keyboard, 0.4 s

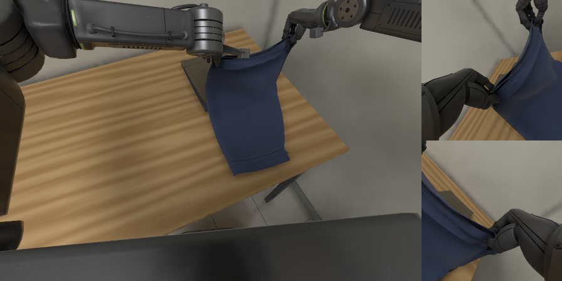R 229 360 555, -12 97 21, -49 -24 84, 0, tips 13 30 104, 19 42 106, 2 43 108, -11 39 102, -23 40 92. L 17 360 462, 2 98 19, -13 19 -97, 0, tips 15 -35 104, 18 -50 105, 3 -44 107, -11 -39 102, -23 -41 92. Base. Head -5 60. Camera 1347, 0 87 50, 100 0 0

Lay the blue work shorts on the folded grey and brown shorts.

R> a6 f19 w14 e2 x1 L> a6 f19 w14 k1 q1
